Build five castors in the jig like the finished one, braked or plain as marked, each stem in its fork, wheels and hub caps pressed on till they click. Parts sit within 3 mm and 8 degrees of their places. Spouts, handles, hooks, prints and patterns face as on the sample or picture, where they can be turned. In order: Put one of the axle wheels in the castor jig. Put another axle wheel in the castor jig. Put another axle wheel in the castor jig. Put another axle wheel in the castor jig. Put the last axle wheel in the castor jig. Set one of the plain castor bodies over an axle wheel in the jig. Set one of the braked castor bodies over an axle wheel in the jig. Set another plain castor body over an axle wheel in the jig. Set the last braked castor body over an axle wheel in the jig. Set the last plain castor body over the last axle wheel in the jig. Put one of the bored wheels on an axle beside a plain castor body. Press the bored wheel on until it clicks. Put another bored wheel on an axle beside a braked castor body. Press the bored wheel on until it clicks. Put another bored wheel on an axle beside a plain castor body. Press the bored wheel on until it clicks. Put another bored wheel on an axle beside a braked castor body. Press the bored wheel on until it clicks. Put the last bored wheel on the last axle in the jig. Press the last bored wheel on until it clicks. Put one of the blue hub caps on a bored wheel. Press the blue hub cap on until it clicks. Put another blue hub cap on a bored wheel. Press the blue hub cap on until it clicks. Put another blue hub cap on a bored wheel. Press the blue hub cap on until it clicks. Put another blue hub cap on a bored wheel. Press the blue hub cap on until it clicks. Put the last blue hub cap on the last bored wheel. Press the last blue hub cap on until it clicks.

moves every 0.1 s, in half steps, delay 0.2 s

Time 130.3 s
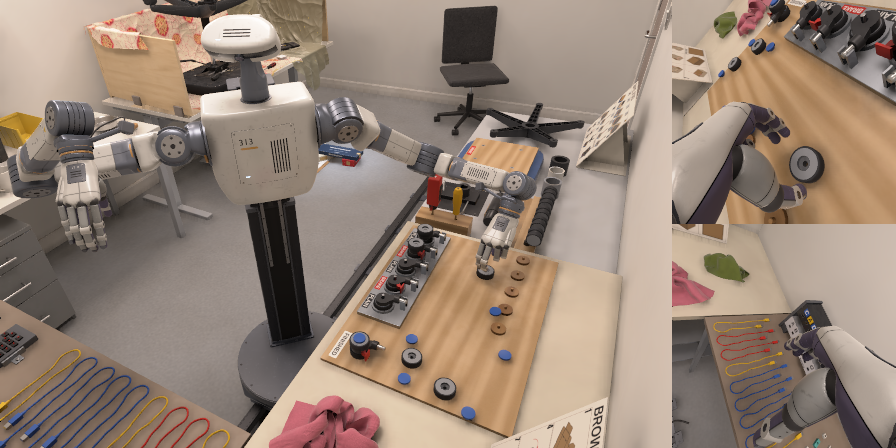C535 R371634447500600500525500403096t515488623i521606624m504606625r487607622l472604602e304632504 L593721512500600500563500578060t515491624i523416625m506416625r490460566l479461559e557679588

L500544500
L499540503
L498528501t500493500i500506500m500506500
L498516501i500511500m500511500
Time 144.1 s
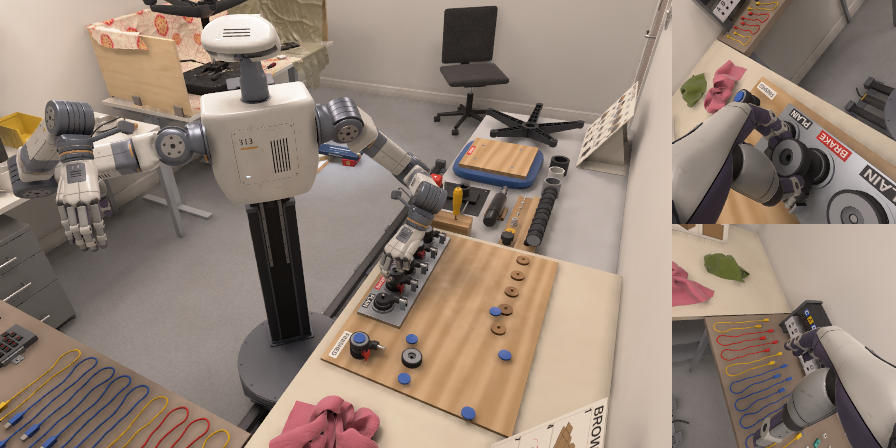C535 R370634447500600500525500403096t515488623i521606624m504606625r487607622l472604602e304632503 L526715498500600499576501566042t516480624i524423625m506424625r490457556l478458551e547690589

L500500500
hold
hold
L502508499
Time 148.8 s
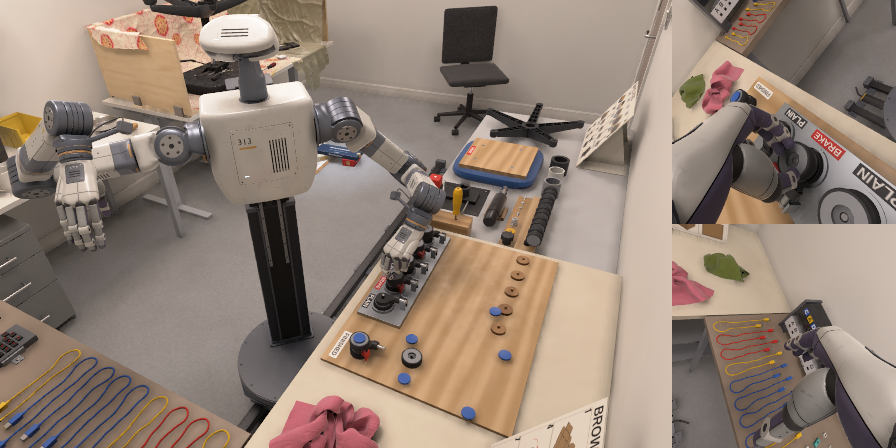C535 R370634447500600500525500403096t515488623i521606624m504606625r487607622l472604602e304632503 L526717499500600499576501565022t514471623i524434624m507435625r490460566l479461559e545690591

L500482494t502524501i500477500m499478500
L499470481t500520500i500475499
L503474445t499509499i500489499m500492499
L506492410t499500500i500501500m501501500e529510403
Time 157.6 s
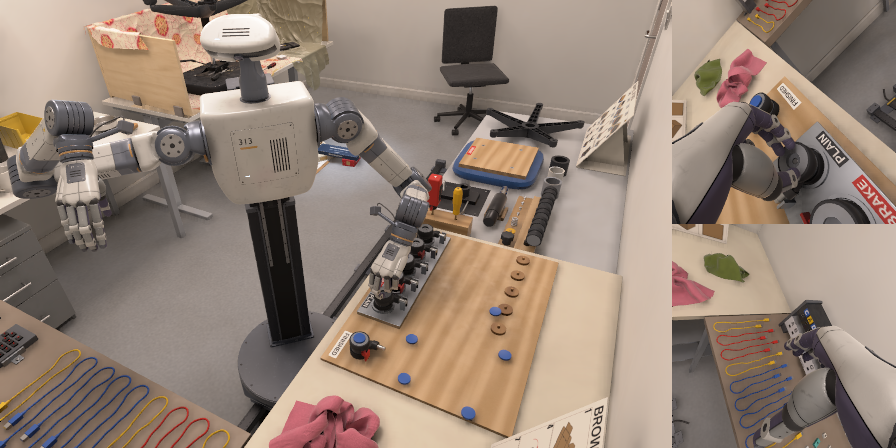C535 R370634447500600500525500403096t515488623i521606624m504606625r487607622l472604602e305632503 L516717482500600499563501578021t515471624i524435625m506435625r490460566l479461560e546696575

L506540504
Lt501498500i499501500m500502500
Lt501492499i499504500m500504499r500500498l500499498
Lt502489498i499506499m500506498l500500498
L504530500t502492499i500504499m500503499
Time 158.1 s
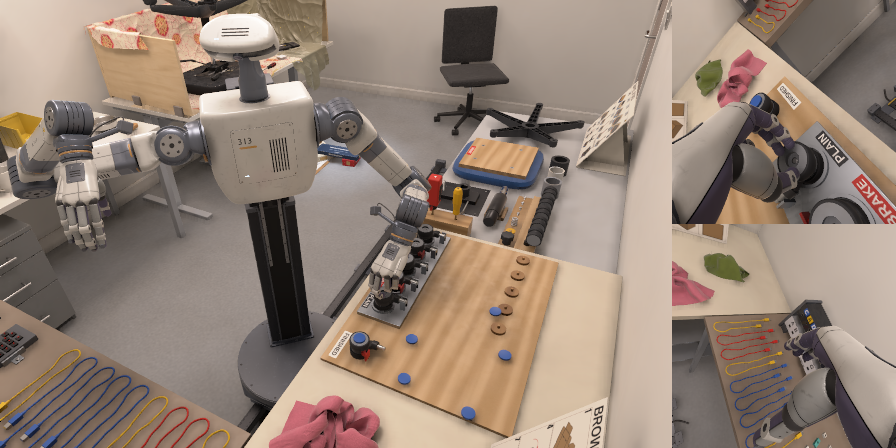C535 R370634448500600500525500403096t515488623i521606624m504606625r487607622l472604602e305633503 L516717482500600498563501577021t514471623i524434625m506435625r490460566l479461560e546695575

L502520499t501499500i500501500m500497501r500500501l500500501
L501510497t501503501i500499500m500493502r500500502
L499500496t501508501i500494500m500489501
L500484494500494500500t501510501i500492501l500500501
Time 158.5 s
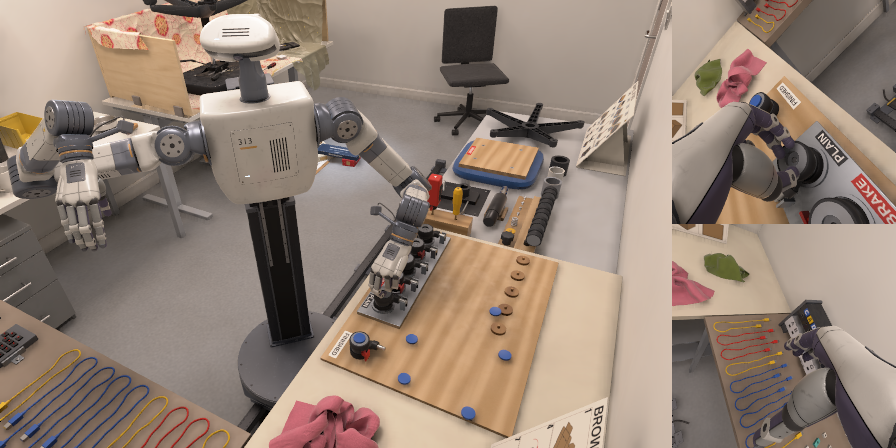C535 R370634447500600500525500403096t515488623i521606624m504606625r487607622l472604602e305633503 L516717482500600499563501577018t514470624i524434625m506439624r490460564l479461558e546696575

L504472488500490500500t500511500i500492500m500493500
L518472459500482500500t500504500i500498500m500498500e499506458
L534484427500478500500t499500500i500501500e498510432
L544498402500476500500t500498500e495512419
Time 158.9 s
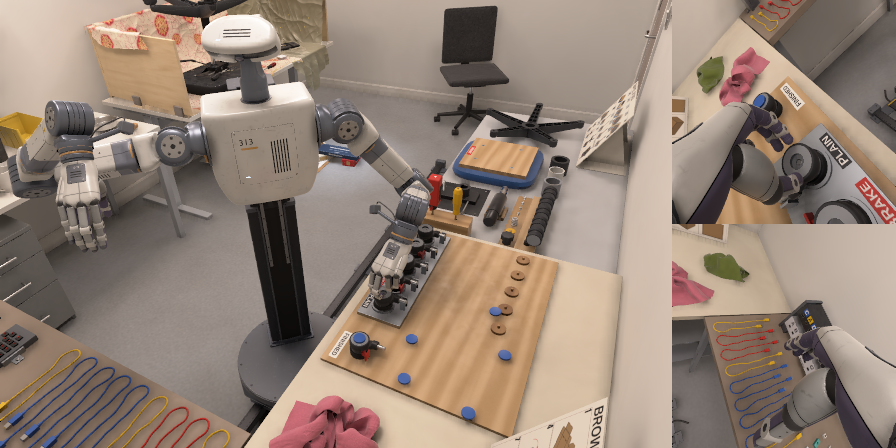C535 R371634447500600500525500403096t515488623i521606624m504606625r487607622l472604602e304632504 L516714481500600500561500579037t515479624i524427626m506428625r490460566l479461559e547696573

L550508395500476500500e494508417
L550514395500476500500
L549514398497476499500
L548512396497476499500
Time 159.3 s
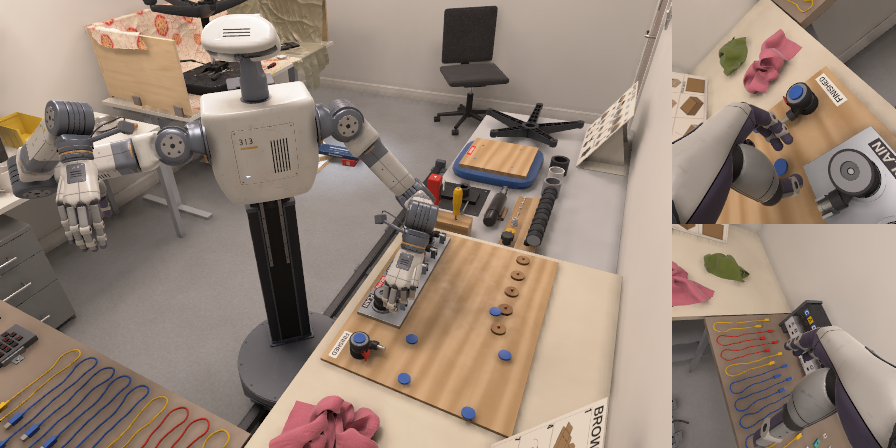C535 R371634447500600500525500403096t515488623i521606624m504606625r487607622l472604602e304632503 L524713464500600500548500588036t515479624i524428625m506428625r490460566l479461560e546697558

L548512396497476499500
L550514395500476500500
L550514395500476500500
L548514396499476498500
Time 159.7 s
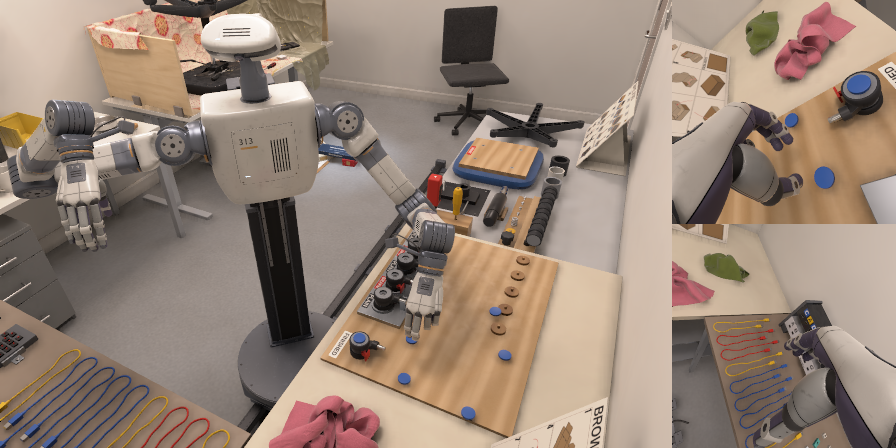C535 R370634447500600500525500403096t515488623i521606624m504606625r487607622l472604602e305632503 L534715444500600500533500594036t515479624i524428625m506428625r490460566l479461560e545697542

L548512396497476499500
L548514396497476499500
L549514398497476499500
L545514406499478498500
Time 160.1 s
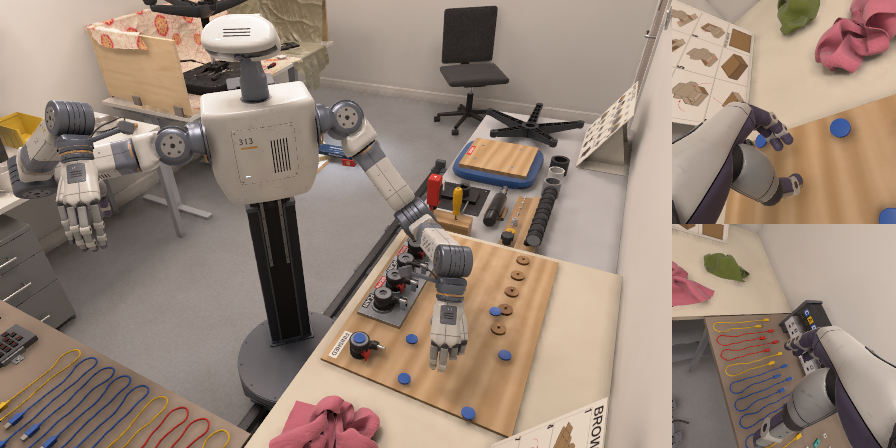C535 R371634447500600500525500403096t515488623i521606624m504606625r487607622l472604602e305632503 L543718424499600501518500598036t515479624i524428625m506428625r490460566l479461560e542692525

L541510416499480498500
L530508437499486498500
L519506461497490499500
L510504481
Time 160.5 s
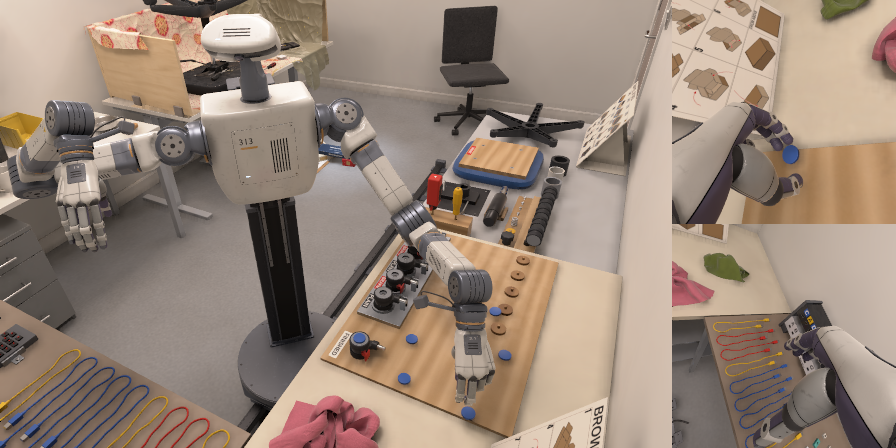C535 R371634447500600500525500403096t515488623i521606624m504606625r487607622l472604602e305632503 L552720405499600501503499600036t515479624i524428625m506428625r490460566l479461560e538683508

hold
hold
hold
hold
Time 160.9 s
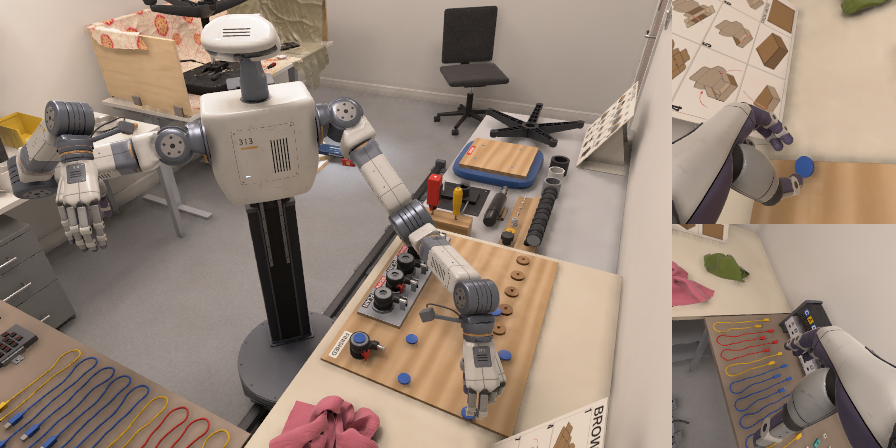C535 R371634447500600500525500403096t515488623i521606624m504606625r487607622l472604602e305632503 L555721400500600500499500600036t515479624i524428625m506428625r490460566l479461560e536679503

hold
L501512502
L501524502
L501538502502500499500
L502544499
L502540499
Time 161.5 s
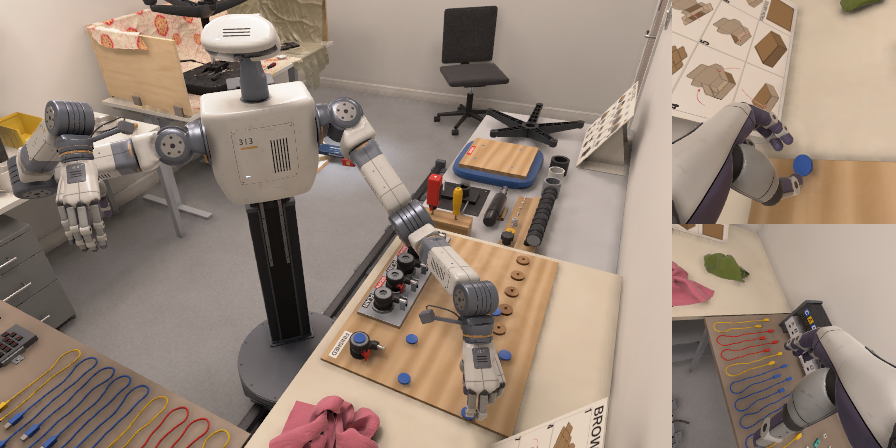C535 R370634447500600500525500403096t515488623i521606624m504606625r487607622l472604602e305633503 L555723400500600500499500600036t515479624i524428625m506428625r490460566l479461560e536680503

L500530500t500495500i500505500m500505500
L500514500t500490500m500510500
L500508500i500505500m500505500
Lt500496500i500506500m500505500
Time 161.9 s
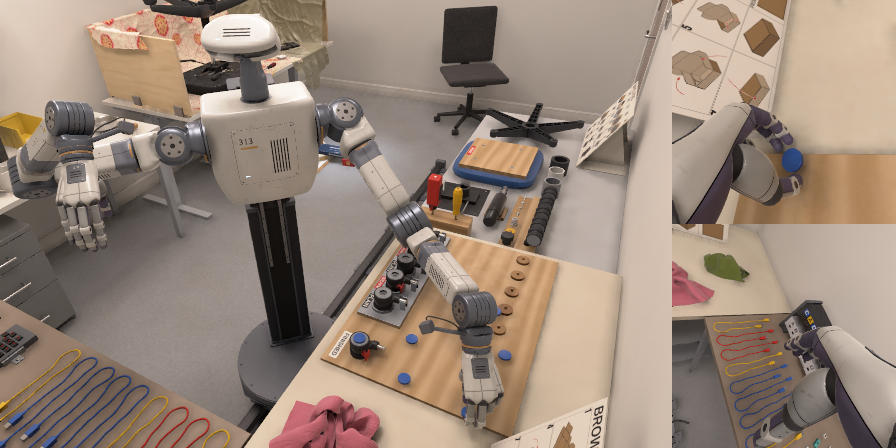C535 R371634447500600500525500403096t515488623i521606624m504606625r487607622l472604602e305633503 L555730400500600500499500600034t515478624i524429626m506429625r490460566l479461560e534681503

Lt500499500i500501500m500501500
Lt500495498i500502499m500504499r500500499l500500499
Lt501489497i499503499m500505498r500500497l500500497
Lt501487497i499505499m500506498l501500497
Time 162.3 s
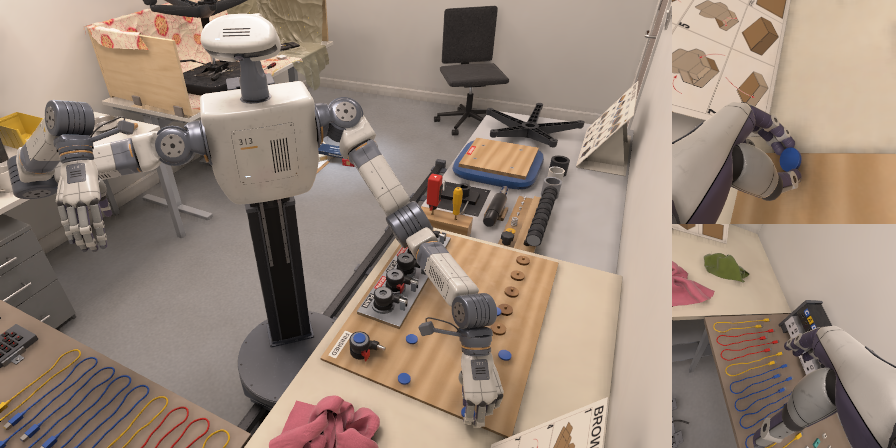C535 R370634447500600500525500403096t515488623i521606624m504606625r487607622l472604602e305633503 L555731400500600500499500600025t515474625i524434626m506434626r490460566l479461560e534681502

L500492500i499505499r500500497
L500476500500502500500r500500497l501499498
L500452500500504500500l501499498
L498426501500506500500m499507497r500500497l500500498
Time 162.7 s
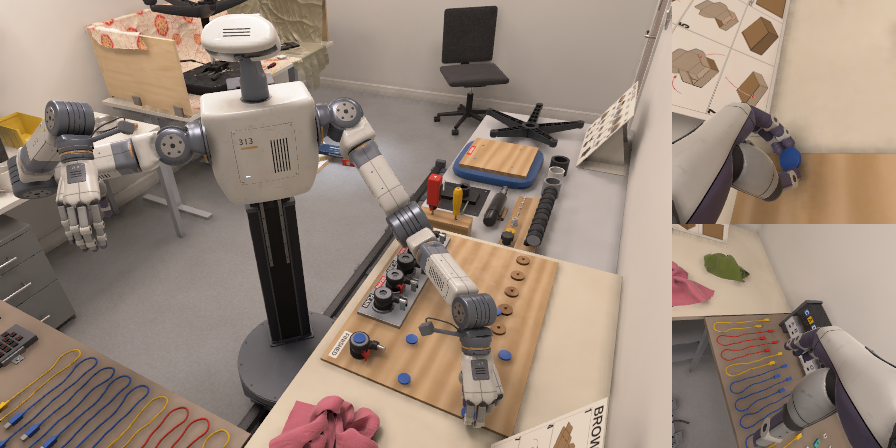C535 R371634447500600500525500403096t515488623i521606624m504606625r487607622l472604602e305633503 L555731400500600500499500600023t515472624i524433626m507434626r490460563l479461557e534681503

L492420518500510500500r500500497l500500498
L479434546500516500500
L465460576500520500500m500506498r500499498l500499498
L457480594500522500500
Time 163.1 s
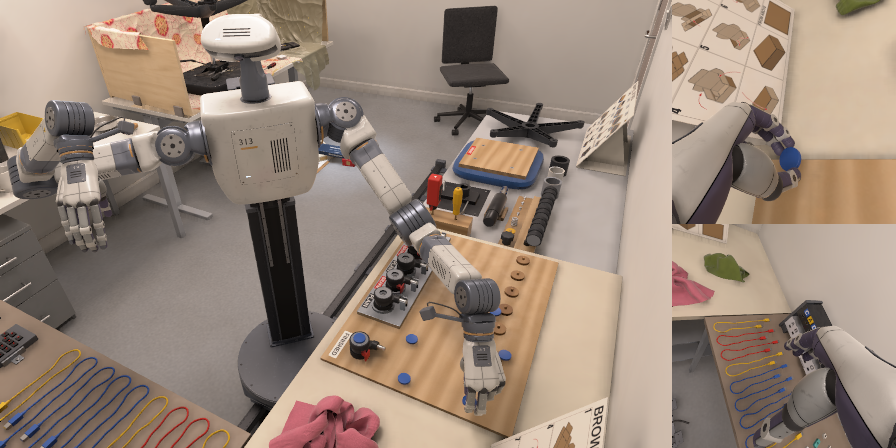C535 R370634447500600500525500403096t515488623i521606624m504606625r487607622l472604602e305633503 L554719401500600500503500600023t515472624i524434626m506435625r491460560l479460554e537679504

L452496604501524502500
L450502609501526502500r499499499l500499499
L447502608501526502500
L448502610503526501500e510534588
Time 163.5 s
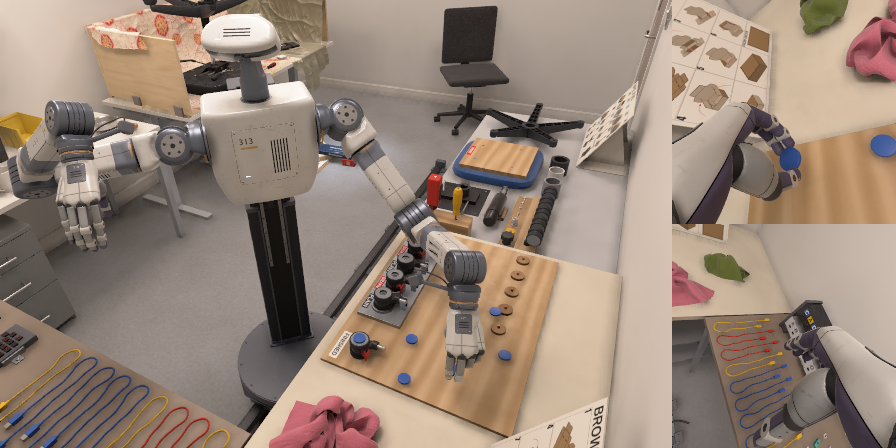C535 R371634447500600500525500403096t515488623i521606624m504606625r487607622l472604602e305633503 L547713418501600499517500599023t515472624i524434626m506434625r491459558l479459552e542689518

L450502609503526501500t500489497r500499499
L450502609503526501500
L449502607501524502500
L449502607501524502500
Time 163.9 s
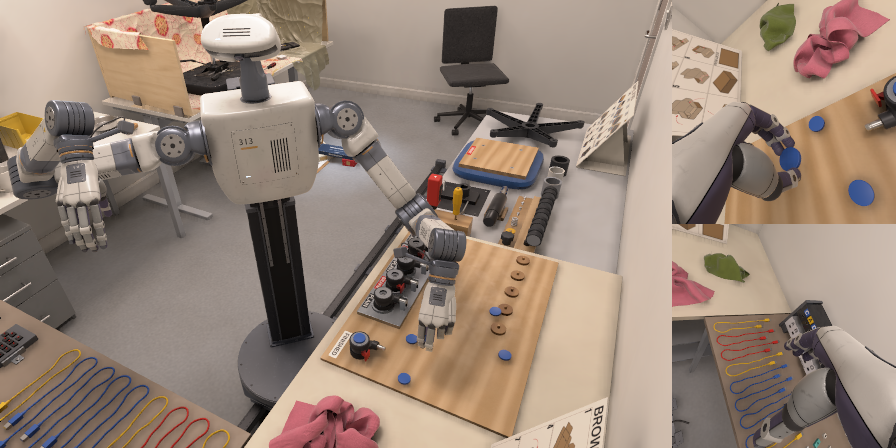C535 R371634447500600500525500403096t515488623i521606624m504606625r487607622l472604602e305633503 L537713439501600500533500594023t515472624i524434626m506434625r490458557l478458552e544695536

L448504610501526502500
L449502607503526501500e504502588
L452502604503524501500e502500585
L455500594503522501500e500496577
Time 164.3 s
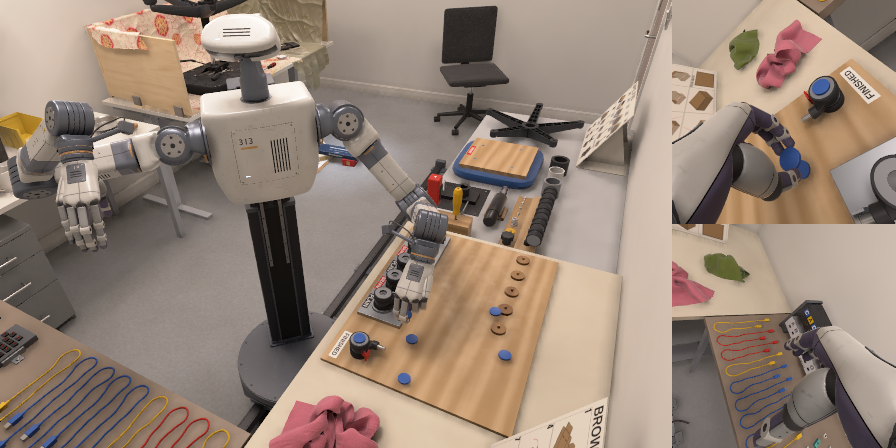C535 R371634447500600500525500403096t515488623i521606624m504606625r487607622l472604602e305633503 L527713459500600499548501588023t515472624i524434626m506434625r490458556l478458551e546697554

L465502576500518500500
L475500552500512500500
L485502529501508502500
hold
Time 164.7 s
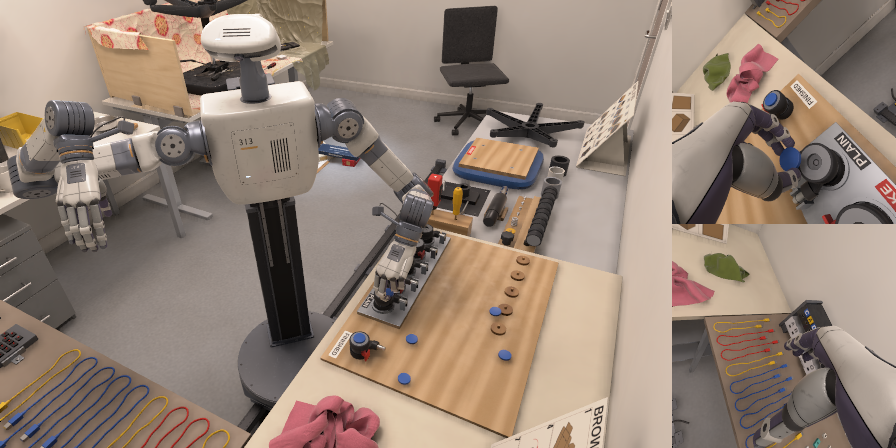C535 R370634447500600500525500403096t515488623i521606624m504606625r487607622l472604602e305633503 L518713478501600499561500579023t515472624i524434626m506434625r490458556l478458551e546697569

hold
hold
L500500500
hold
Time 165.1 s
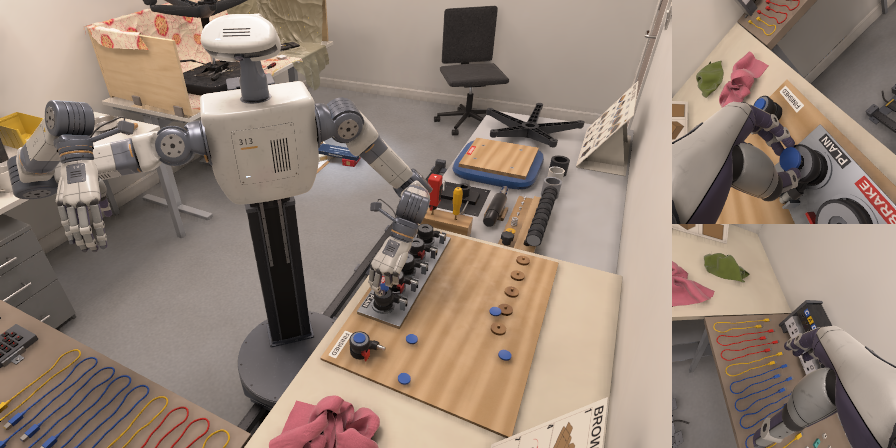C535 R371634447500600500525500403096t515488623i521606624m504606625r487607622l472604602e305633503 L516714482500600500564500577023t515472624i524434626m506434625r490458556l478458551e546696573

L501504502
L501510502
L501514502
L500516500t500492498i500504499m500504499r500499499
L500512500t500497500i500501500m500502500r500499500
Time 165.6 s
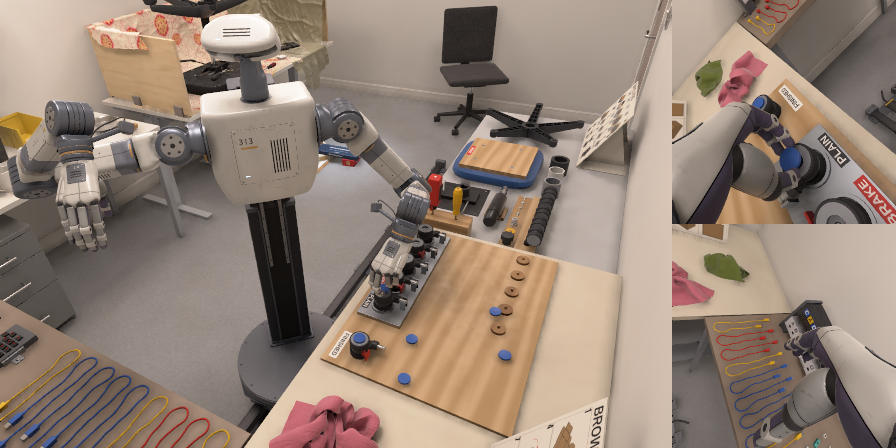C535 R371634447500600500525500403096t515488623i521606624m504606625r487607622l472604602e305633503 L516715482500600500564500577023t515472624i524434626m506434625r490458556l478458551e546696573

Lt500501500i500499500m500499500r500501500
Lt500503500i500497500m500497500r500501500
L500500500t500504500i500496500m500496500
hold
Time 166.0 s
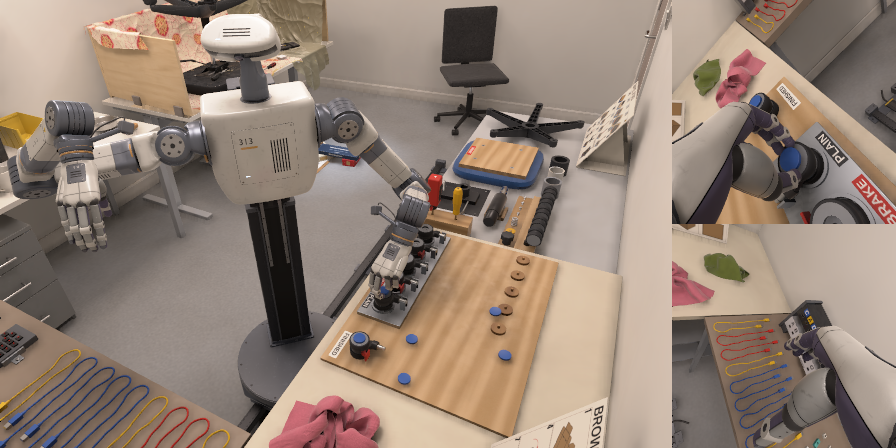C535 R370634447500600500525500403096t515488623i521606624m504606625r487607622l472604602e305633503 L516717482500600500564500577026t515474625i524433626m506433626r490458556l478458551e545696574

hold
hold
L500492500
L500486500502498499500t500493500i500506500m500506500r500501510l501503508
L499484498
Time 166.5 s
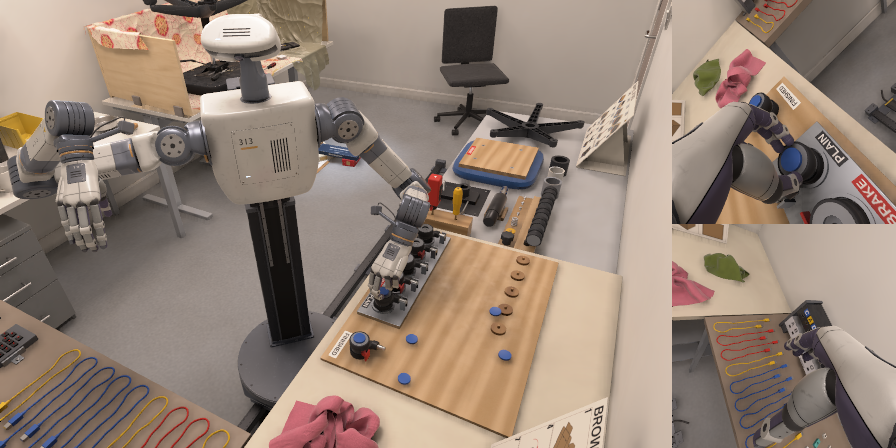C535 R371634447500600500525500403096t515488623i521606624m504606625r487607622l472604602e305633503 L516717482500600500564500577032t515477625i524429626m506430626r490458556l478458551e545696574

L499490496t500493500i500507500m500506500r500501508
L499494498t500495500i500507500m500506500l500500502
L500496500t500495500i500507500m500506500
L500500500t500495499i500507499m500506499
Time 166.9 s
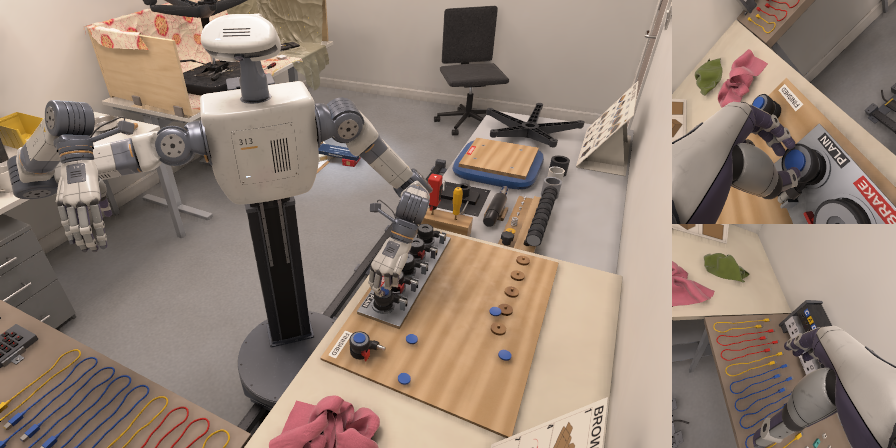C535 R371634447500600500525500403096t515488623i521606624m504606625r487607622l472604602e305633503 L516714482500600501563500578020t515470625i524435626m506436626r490460566l479461559e546696573

Lt500495499i500507499m500506499
L500504500t500495500i500506500m500506500
L500504500i500505500m500505500
L500508500t500497500i500504500m500505500
